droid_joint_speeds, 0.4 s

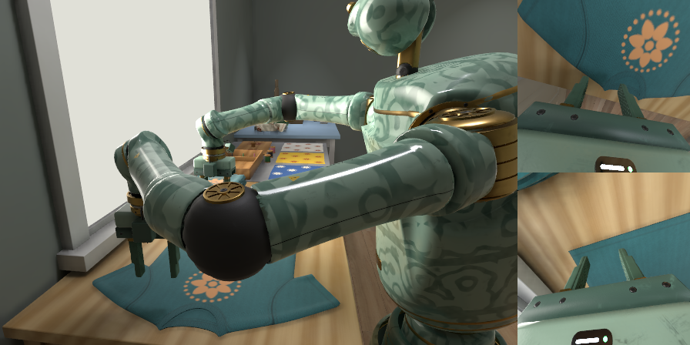R joints 109 38 -99 90 122 -100 -2, 584 -206 84, -1 -1 -100, -100 9 1, 54. L joints 95 34 -79 88 119 -116 6, 589 180 86, 0 -1 -100, -100 -8 0, 54. Torso joints 178. Base. Camera 320 683 419, 15 -95 -27, -99 -15 -1

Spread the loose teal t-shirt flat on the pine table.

[-0.07, -0.10, 0.03, -0.12, -0.06, 0.02, -0.18, 0.51, -0.07, -0.04, 0.06, -0.17, -0.08, 0.01, -0.33, 0.51, 0.000, 0.000, 0.000, 0.000]
